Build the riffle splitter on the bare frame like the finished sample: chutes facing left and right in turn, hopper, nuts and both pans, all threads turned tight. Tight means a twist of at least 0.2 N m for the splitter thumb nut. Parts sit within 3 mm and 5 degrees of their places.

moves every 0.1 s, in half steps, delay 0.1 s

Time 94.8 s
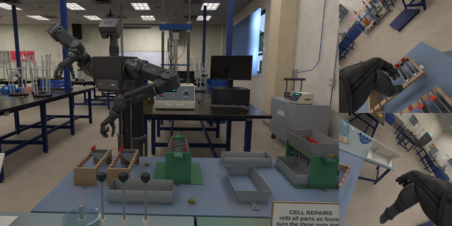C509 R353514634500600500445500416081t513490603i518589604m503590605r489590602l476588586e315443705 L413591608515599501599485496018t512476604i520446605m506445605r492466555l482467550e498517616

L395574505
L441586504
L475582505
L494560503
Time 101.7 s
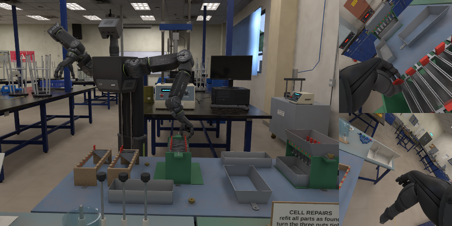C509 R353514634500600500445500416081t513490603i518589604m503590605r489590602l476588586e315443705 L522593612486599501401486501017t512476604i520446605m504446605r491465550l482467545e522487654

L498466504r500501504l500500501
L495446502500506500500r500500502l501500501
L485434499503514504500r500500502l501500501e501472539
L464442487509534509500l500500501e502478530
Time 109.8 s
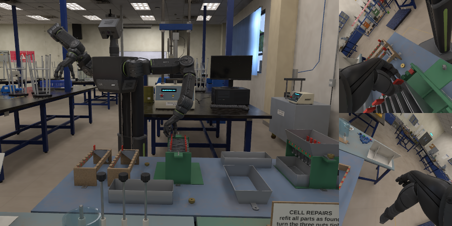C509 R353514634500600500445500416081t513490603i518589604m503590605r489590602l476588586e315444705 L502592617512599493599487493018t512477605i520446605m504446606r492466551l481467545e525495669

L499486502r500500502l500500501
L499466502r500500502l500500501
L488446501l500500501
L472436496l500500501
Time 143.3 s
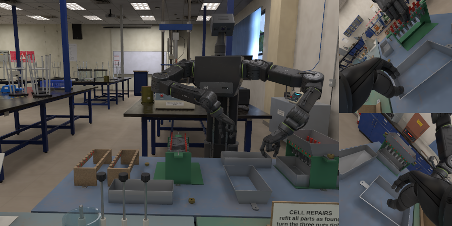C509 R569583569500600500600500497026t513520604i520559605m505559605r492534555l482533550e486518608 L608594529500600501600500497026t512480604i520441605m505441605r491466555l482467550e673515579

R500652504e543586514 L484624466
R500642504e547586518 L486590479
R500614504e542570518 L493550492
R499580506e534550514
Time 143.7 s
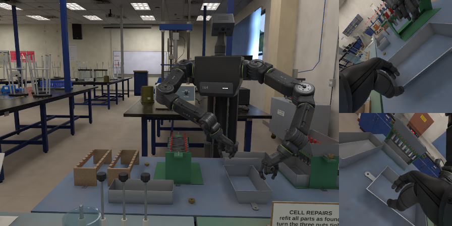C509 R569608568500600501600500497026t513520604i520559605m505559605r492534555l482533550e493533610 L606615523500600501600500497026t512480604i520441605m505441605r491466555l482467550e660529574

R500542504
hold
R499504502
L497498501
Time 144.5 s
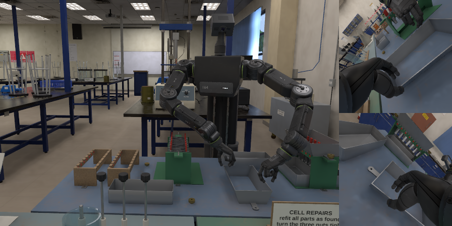C509 R569616568500600500600500497026t513520604i520559605m505559605r492534555l482533550e497539612 L605616523500600500600500497026t512480604i520441605m505441605r491466555l482467550e657531573

R503548506 L493548508
R508554507t500502500i500499500m500498500 L487554507t500497500i500502500m500503500
R510550503t500504500i500496500m500496500 L486550506t500495500i500505500m500505500
R512542504 L486542504
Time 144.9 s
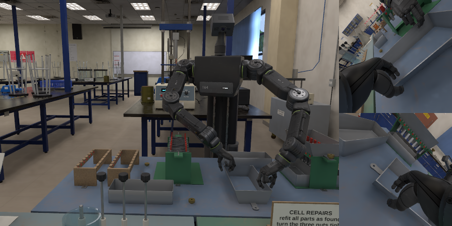C509 R570624569500600500600500497024t513521604i520558605m505558605r492534555l482533550e500544613 L604624523500600500600500497023t513479604i520442605m505443605r491466555l482467550e653535574

R508526502t500504500i500496500m500496500 L491526504t500496500i500505500m500505500
R504512505498498499500i500496500m500496500 Lt500496500i500505500m500505500
Rt500503500i500496500m500496500 Lt500496500i500505500m500505500
Rt500503500i500496500m500496500 Lt500496500i500505500m500505500
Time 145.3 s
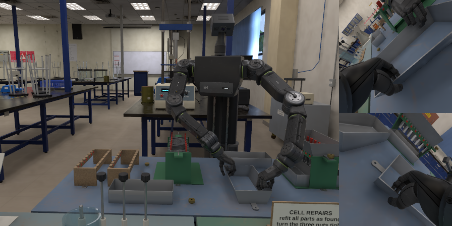C509 R571629569500600500600500497015t513526604i520553605m505552605r492534555l482533550e505547615 L603629523500600500600500497012t513473604i520449605m505449605r491466555l482467550e649540574

Rt500503500i500496500m500496500 L498498504t500496500i500505500m500505500
Rt500503500i500496500m500496500 Lt500496500i500505500m500505500
Rt500503500i500496500m500496500 Lt500496500i500506500m500505500
Rt499503500i500496500m500496500 Lt500498500i500504500m500502500
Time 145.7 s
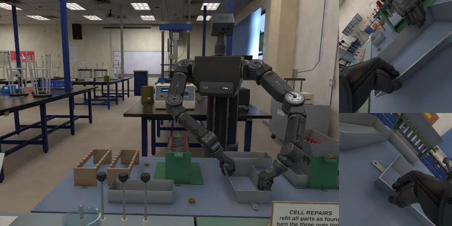C509 R571629569500600500600500498006t513529604i520548605m505548605r492534555l482533550e505547615 L603629523500600500600500497002t513469605i520455606m505455606r491466555l482467550e649540574

Rt499503500i500496500m500498500 Lt501488495i498505497m499505496r500500499l501500499
Rt500504500i500501500m500501500 Lt503476489i496510494m499510493r500500497l501500498
Rt500504500i500501500 Lt504470483i496514492m499514491
Rt501505498i499496498m500496498 Ll501500498
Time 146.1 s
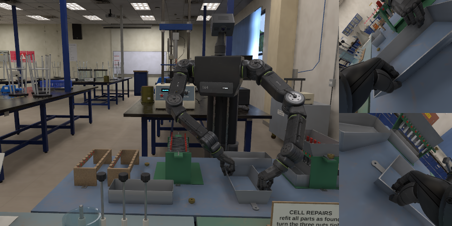C509 R571629569500600500600500498002t513532604i520547605m505547605r492534555l482533550e505547615 L603629523500600500600500497000t513467604i519456605m506456605r491466554l482467548e649540574

Rt502516493i497488496m499490496r500500498l501500498 Li498514493r500500498l500500498
Rt503526486i496483493m499485492 Lt505472485m499515492r500500498
Rt504528484i497484492m499486492r500500498l501500498 Lr500500498l500500498
Rr500500498l501500498
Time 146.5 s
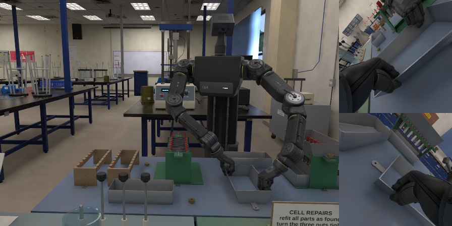C509 R571629569501600500600499498000t512534604i520544605m504544604r492534553l482533549e505548615 L603629523500600500600500497000t513467604i521457605m505456605r492467551l482467546e649540574

Ri497486493r500500498 Lt503471484i496512494r500500498l501499498
R499498502r500500498l500500498
Rr500500498l500500498
R499494502 L498494504m498514491r500499498l500499499
R498480504i500485493r500500498l500500498 L497480505e507482492
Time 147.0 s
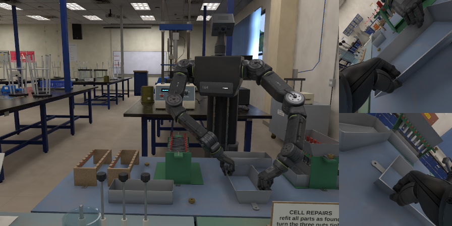C509 R571629569501600500600499498000t512534604i516544605m505544604r492534551l483533546e505548615 L603629523499600500600501497000t514467604i523458604m506457605r492467549l483466544e649540574

R493460505 L492460507
R475434516e440454488 L475434516
R454414530t503528484r499501499l500501499e411438493 L454412530
R431398544e388424506 L432396545
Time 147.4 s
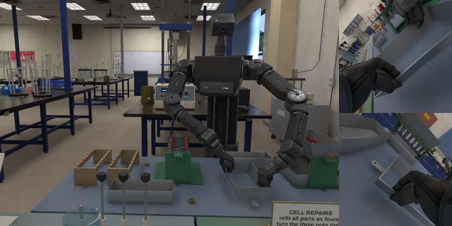C509 R570624570501600500600499498000t512534604i517544605m505544604r492534549l482533544e500544614 L602624524499600500600501497000t514467604i523458604m505457605r492466548l482465543e652535573

R414390554 L415388556
R404388560t503528485i499486493r500501499l500501499 L406388561
R401390562 L401390565
R399394566e392422562 L399394566e486442475
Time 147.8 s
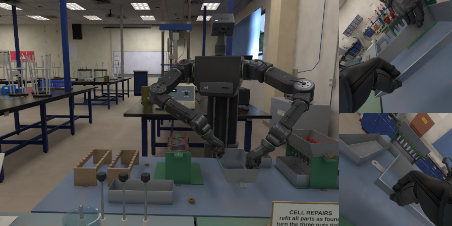C509 R557606577501600499600499497000t512533603i518543605m505544604r491535548l482534543e480532617 L589606531500600499600500497000t514467604i523458604m505457605r492466548l482465543e659523571

R396398567i497488494r500501499l500501500 L396396567e473444470
R393404572 L392404569i493513494r500499499l500499499e457452466
R389410574504502502500 L387410571e446458464
R386418577i494490496 L383418573501502498500e431466463
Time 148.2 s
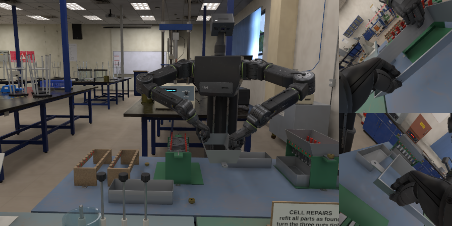C509 R540589588501600499600499497000t513533604i523543604m505544604r492536547l482535543e462519630 L571589542500600499600500497000t514467604i523458604m505457605r492465548l482465543e656514567

R382424580 L380424576e418470463
R379434580501500503500i494488495 L379434578e405478465
R378444582501502503500i496487493 L377444581500502500500e394482468
R376458583 L378460584
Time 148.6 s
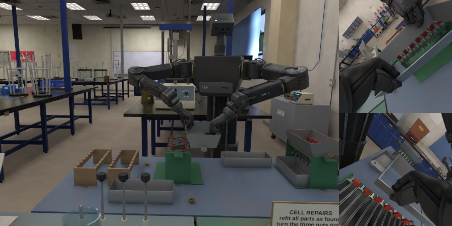C509 R520576600501600499600499496000t512533604i519544605m505544604r492536547l482535543e449510651 L551576554500600499600500496000t514467604i522458605m505457605r492465547l482464542e644508561

R381476581502500501500i500485493 L382476584500500500500
R402502568502498501500 L407502571
R432526550501496503500 L436526552
R465544527 L469544529502498501500
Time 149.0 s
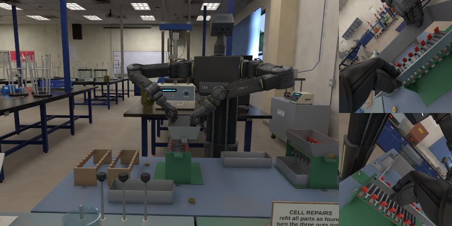C509 R500572613502600499600498495000t512533604i518543605m505544604r492536547l482535543e446506676 L531572567500600499600500495000t513467604i522458605m505457605r492465547l482464542e626508557

R487548511t502528485i498487493 L491550513
R499534502 L503538504
Ri497488494
R503504504i494491496m499488493 L504504502499500497500
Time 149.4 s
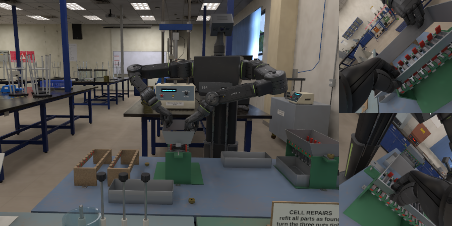C509 R495579616501600500600499497000t513533604i523542604m505544604r492536547l482535543e446507678 L526579571499600500600501496000t514467604i522457605m505457605r492465547l482464542e621514558

Li494514492r500499500
Ri495489495
Ri496487494
hold
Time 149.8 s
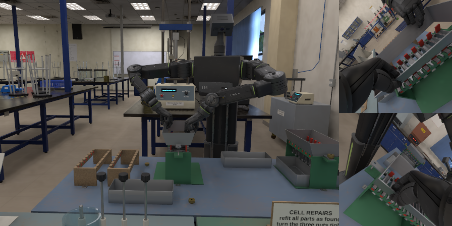C509 R495580617501600499600499497000t512533604i521543605m506544604r492536547l482535543e446508678 L526580571500600500600500496000t513467604i520457605m505457605r492464547l482464542e620515558

Ri494489495 L504500500
R505508503501500503500 L506510501
R509520505 L506522501
R509528505500502504500t503529484i497487493 L506530501500502500500i496513493
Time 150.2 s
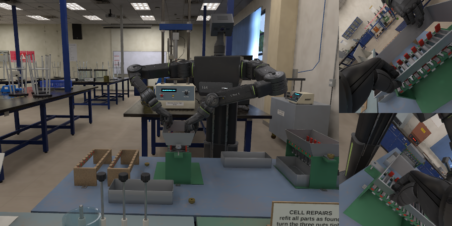C509 R495580617501600500600499497000t512533604i519543605m507544604r492536547l482535543e446508678 L526581571500600500600500496000t513467604i520457604m505457605r492464547l482464542e620515558

R508532502 L506534501e494514503
R504532502 L505534503e494514503
R504532502t502522489i495491496m498490494 L504532502t502477489i496510495m499511494e489512503
R503522504t500508497i497497499m499497498 L504522502t500492497i498503499m500504498
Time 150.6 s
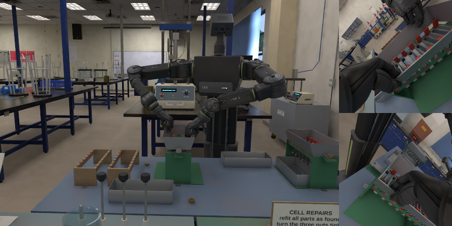C509 R496586617500600500600500495000t512533604i523542604m507544604r492536547l482535543e446509676 L527586571499600500600501495000t513467604i522457604m505457605r492464547l482464542e620518558

R504512502t499500500i499501500m499500500 Lt500501500i499500500m500499500
Rt499499500i500501500m499501500 Lt500501500i500499500m500498500
Rt499499500i500502500m500502500 Lt500501500i500498500m500498500
R502500501500500500500t500498500i501502500m500503500 Lt500502500i500498500m500497500
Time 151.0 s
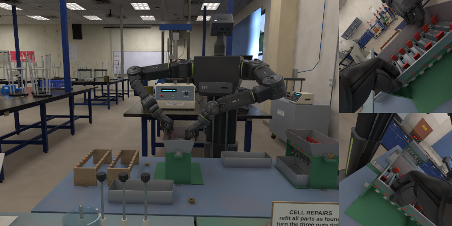C509 R496589617500600500600500496001t512531604i522544605m507545604r492536547l482535543e446510675 L527589571500600500600500495001t513469604i521456605m505455605r492464547l482464542e619519559

Rt500496500i501506500m500506501r500499501l500499501 L502500501t500505500i501494500m500494500r500501501l500501501
Rt500495500i499506500l500500502 L502500501i500493500r500502503l501502502
Rt500498500m499504500r500498505l500499503 Lt499502500i499495500m500496500r500501505l500501503
Rt501499500i498502500m499502500r500499504l501498505 Lr500501503l501502504
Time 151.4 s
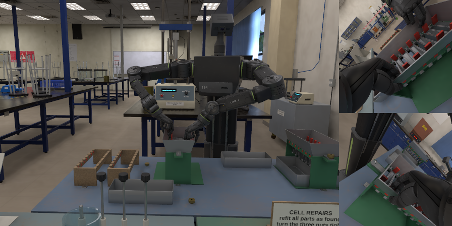C509 R496589617500600500600500496010t512527604i522550605m507550605r492535548l481535544e446511675 L527589571500600500600500495010t513473604i522450605m505450605r492465548l482466543e619519559

Lr500500502l500501505
R506498501r500500502l500500502 L506500501m500498501r500500502
Rl500500501 Li499500500m500499500
Rr500500502l500500501 Lm500499500r500500502l500500501
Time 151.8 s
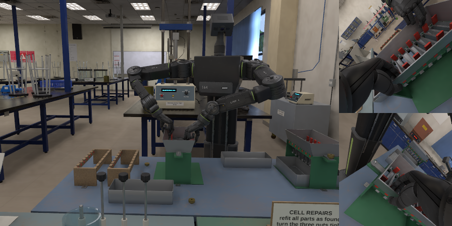C509 R496589617500600500600500495013t513526604i520551605m506552605r492534552l482533548e446511675 L527589571500600500600500495013t512473604i521448605m505448605r492466552l482467549e619519559

hold
Rr500500502l500500501 Lr500500502
Lm500500501
hold
R502490501r500500501 L506488501
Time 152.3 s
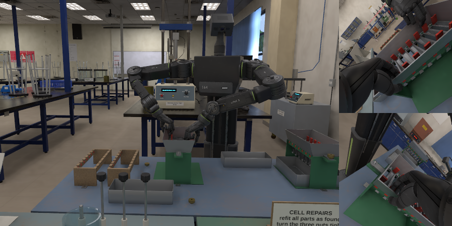C509 R496589617500600500600500496013t513526604i520551605m506552605r492534555l482533550e446511675 L527590571500600500600500495013t512473604i520448605m505447605r492466555l482467550e620519559

R496474500 L513468500
R490448501l501500500 L518440501
R486418501 L522412501500498500500
R495402493497502501500t500494500i499507500m500506500 L538408489500490500500t500506500i500494500m500495499
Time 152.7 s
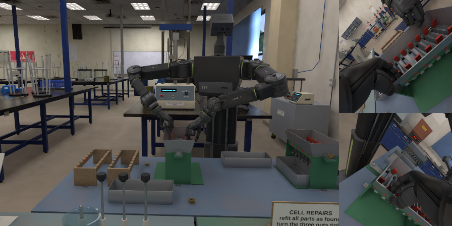C509 R495584617500600499600500496013t513526604i520551605m506552605r492534556l482533550e446509676 L529584571500600500600500496013t512473604i520448605m505447606r492466555l482467550e622517558

R515404472493504501500t500488500i499512500m500512500e497474501 L565426464499476502500t500511500i500488500m500489499
R542420443488506501500t500488500i500512500m500512500e496482466 L595464438499460502500t500512501i500488501m500488500
R568438412484510500500e497490426 L619502414497446501500t500508500
R588456391481512501500e500498398 L632532403496440500500i500497500m500497500
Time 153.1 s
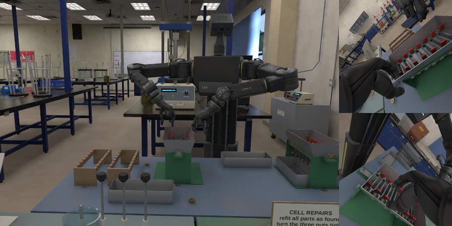C509 R497569611499600495600501493035t513515604i520563605m506564605r492534556l482533550e446505678 L540572564499600499599501511035t512484605i520436606m505436605r492466555l482467550e633510558

R600472381481512501500e509498373 L635554398494440499500
R604486383482512499500 L634566399495440497500
R602494387484510500500 L630572402495442497500
R592500402487510500500 L629576404495442497500e563522539
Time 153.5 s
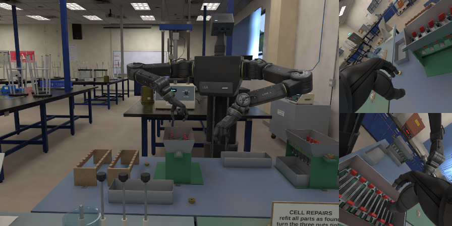C509 R513564591498599486599500486039t513513604i520565605m506565605r492534556l482533550e447504659 L562581546500600496589501545039t512486604i520435605m505435605r492466555l482467550e652513565

R571500423 L627576403495444497500
R548502449494506499500 L627578403497446496500
R525500475 L627578403499448497500
L627578403500450500500
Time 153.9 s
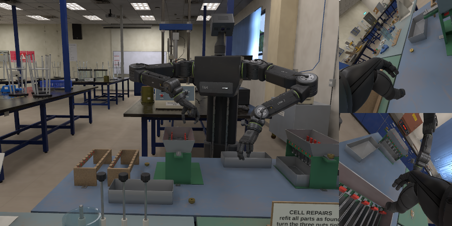C509 R525564578497598481598500482039t513513604i520565605m506565605r492534556l482533550e453506641 L584595529503600496570501572039t512486604i520435605m505435605r492466555l482467550e662517571

L629576404502450501500
L626576405501454503500e492524502
L625574404503456504500
L613566413503462504500
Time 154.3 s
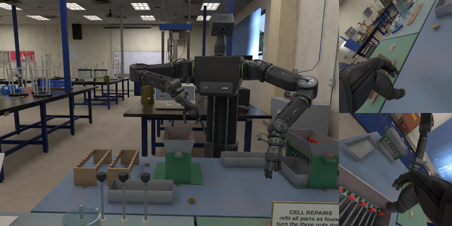C509 R526564577497598481598499482039t513513604i520565605m506565605r492534556l482533550e453506640 L606608513503600498547500588039t512486604i520435605m505435605r492466555l482467550e664521574

L589550432502470505500
L558534456501480503500
L528516477499490502500
hold
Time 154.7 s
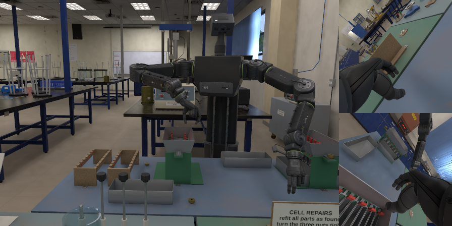C509 R526564577497598481598499482039t513513604i520565605m506565605r492534556l482533550e453506640 L621617502500600500531499595039t512486604i520435605m505435605r492466555l482467550e661525573

hold
hold
hold
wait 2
R498500504 L495496504
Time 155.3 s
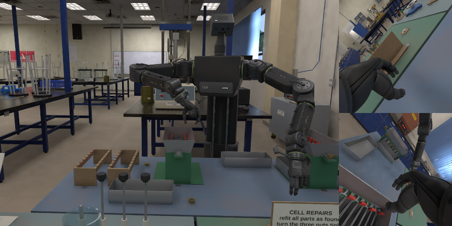C509 R526564577497598481598499482039t513513604i520565605m506565605r492534556l482533550e453506640 L622617501500600500531500595039t512486604i520435605m505435605r492466555l482467550e660525572

hold
R496500503
L498498504
hold
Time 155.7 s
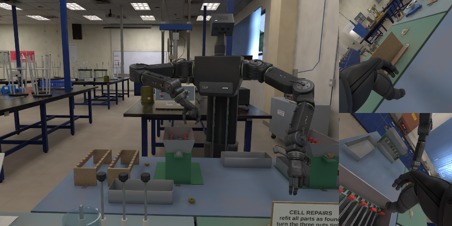C509 R525565577497598481598499482039t513513604i520565605m506565605r492534556l482533550e453506640 L621617501500600500531500595039t512486604i520435605m505435605r492466555l482467550e660525572

hold
hold
B500499493
B500497481
B499494465
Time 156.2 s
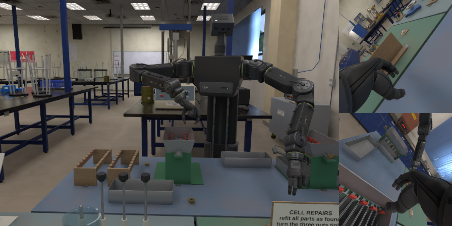C509 R524565578497598481598500480039t513513604i520565605m506565605r492534556l482533550e453506641 L619617500500600500532500595039t512486604i520435605m505435605r492466555l482467550e659525572

B498491452
B498489440
B498488432
B498488427
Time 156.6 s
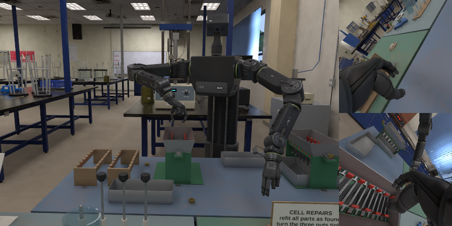C509 R507565589494598481594499466039t513513604i520565605m506565605r492534556l482533550e447506660 L590617498500600500546500589039t512486604i520435605m505435605r492466555l482467550e643525564

B497487426
B497488427
B498488431
B498490439
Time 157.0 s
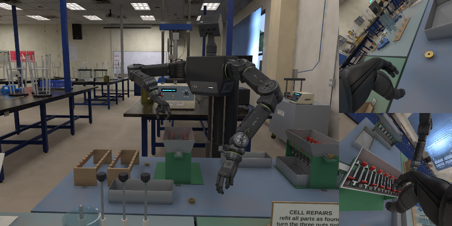C509 R488565609490598483585499447039t513513604i520565605m506565605r492534556l482533550e444506691 L549617503500600500564500577039t512486604i520435605m505435605r492466555l482467550e614525556

B498491451
B499494464
B500496479
L503500499
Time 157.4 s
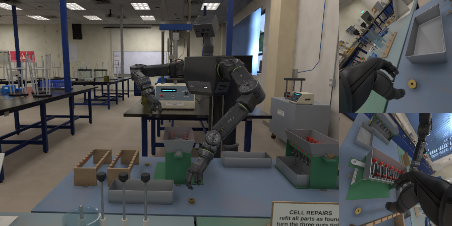C509 R477565624488598484577499436039t513513604i520565605m506565605r492534556l482533550e446506713 L524617511501600499573500568039t512486604i520435605m505435605r492466555l482467550e593525554

hold
hold
hold
hold
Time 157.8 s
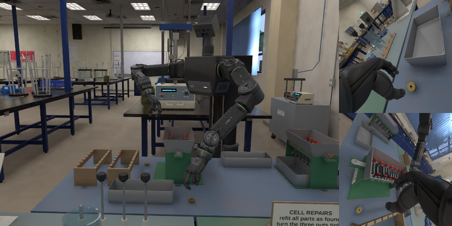C509 R477565624488598485576500435039t513513604i520565605m506565605r492534556l482533550e446506715 L523617510500600500574500568039t512486604i520435605m505435605r492466555l482467550e591525554

hold
R497516501500504500500 L499510506
R495538497500508500500 L500522509
R489576494500514500500 L499532511
